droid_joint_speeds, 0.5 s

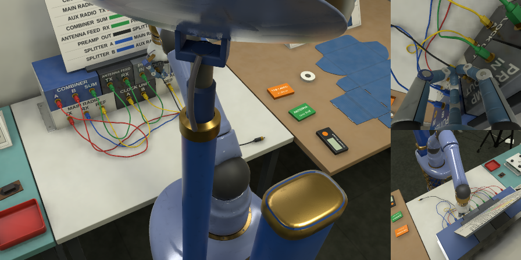R joints 1 43 -16 75 13 61 -20, 624 -97 130, 6 0 -100, 100 3 6, 4, tips 0 -9 144, 11 3 145, -9 1 145. Torso joints 505. Base. Camera -390 350 1024, 59 -34 -73, -49 -87 2

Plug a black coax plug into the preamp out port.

[0.00, -0.01, 0.00, 0.01, 0.00, -0.03, 0.00, 1.00, 0.000, 0.002, -0.002, 0.000, 0.000, 0.000, 0.000, 0.000, 0.000, 0.000, 0.000, 0.000, 0.000]
